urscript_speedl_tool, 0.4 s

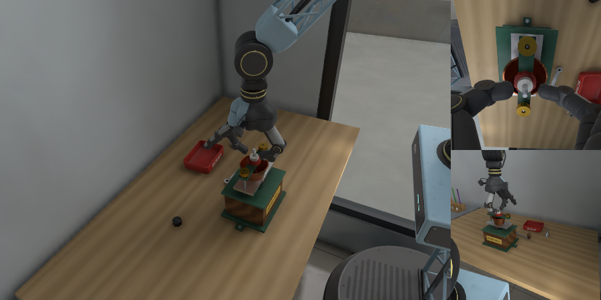R 41 567 667, 0 100 0, -87 0 49, 33, tips 0 -29 158, 30 124 157, 0 27 160, -30 125 157. Camera 767, -4 63 77, 100 6 0

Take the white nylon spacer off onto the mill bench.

speedl(in_tool([0.000, 0.000, 0.003, 0.00, 0.00, 0.00]), a=5)
rq_move(206)
set_thumb([0.000, 0.008, 0.000])
set_index([0.000, 0.000, 0.000])
set_middle([0.000, -0.008, 0.000])
set_ring([0.000, 0.000, 0.000])
